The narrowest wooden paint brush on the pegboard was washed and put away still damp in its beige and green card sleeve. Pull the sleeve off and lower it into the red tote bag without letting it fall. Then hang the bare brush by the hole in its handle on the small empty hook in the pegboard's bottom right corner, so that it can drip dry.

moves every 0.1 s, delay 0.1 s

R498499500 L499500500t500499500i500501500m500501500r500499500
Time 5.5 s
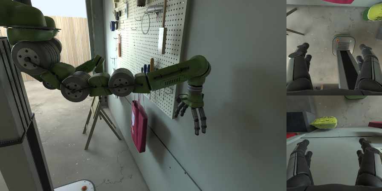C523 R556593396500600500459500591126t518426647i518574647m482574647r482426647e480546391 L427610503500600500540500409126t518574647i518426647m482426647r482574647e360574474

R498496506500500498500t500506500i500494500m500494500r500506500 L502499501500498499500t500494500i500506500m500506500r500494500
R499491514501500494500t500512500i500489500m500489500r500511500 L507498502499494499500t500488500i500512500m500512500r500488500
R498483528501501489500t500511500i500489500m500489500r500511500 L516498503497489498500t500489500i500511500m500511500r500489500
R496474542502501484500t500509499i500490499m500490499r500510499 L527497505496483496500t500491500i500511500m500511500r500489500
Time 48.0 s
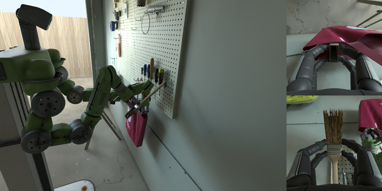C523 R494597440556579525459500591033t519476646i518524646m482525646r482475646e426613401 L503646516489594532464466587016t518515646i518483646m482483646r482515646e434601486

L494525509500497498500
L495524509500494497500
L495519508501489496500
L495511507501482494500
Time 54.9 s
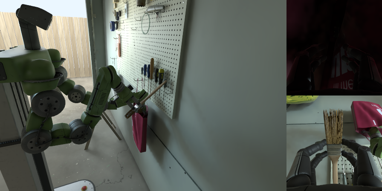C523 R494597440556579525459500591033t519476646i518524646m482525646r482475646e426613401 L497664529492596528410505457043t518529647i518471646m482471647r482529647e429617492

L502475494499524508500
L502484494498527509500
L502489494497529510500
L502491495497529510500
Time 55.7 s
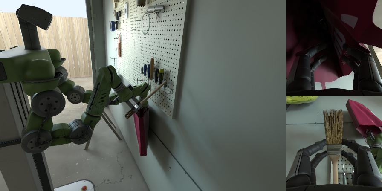C523 R495597440556579525459500591033t519476646i518524646m482525646r482475646e426613401 L499650524490595530409479536043t518529647i518471646m482471647r482529647e432608490

L504482488497529510500
L506479486497529510500
L507477483497528509500
L508477479497523506500
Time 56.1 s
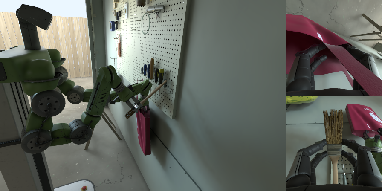C523 R495597440556579525459500591033t519476646i518524646m482525646r482475646e426613401 L502641517489594531442469575043t518529647i518471646m482471647r482529647e435600487

L509479475497518504500
L510481471497512501500
L509482468497508497500
L500484465497506493500
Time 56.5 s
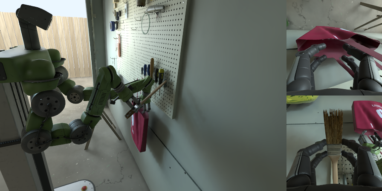C523 R495597440556579525459500591033t519476646i518524646m482525646r482475646e426613401 L506634507493595530458470586043t518529647i518471646m482471647r482529647e436594481

L489487463497505489500
L476492465498504486500
L467495469499503483500
L461499473500502482500e443536488
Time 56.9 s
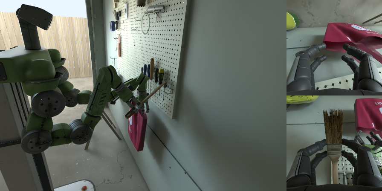C523 R495597440556579525459500591033t519476646i518524646m482525646r482475646e426613401 L500629492512596526461481590043t518529647i518471646m482471647r482529647e421607475

L457504476501502482500e437537489
L463505481502502484500
L474504488501501489500
L486502495500500495500
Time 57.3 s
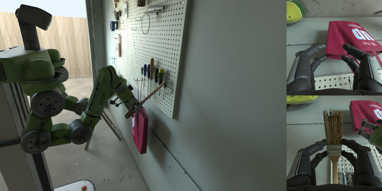C523 R494597440556579525459500591033t519476646i518524646m482525646r482475646e427613401 L485630483538589526460490591043t518529647i518471646m482471647r482529647e398621473

hold
hold
L499499500
hold
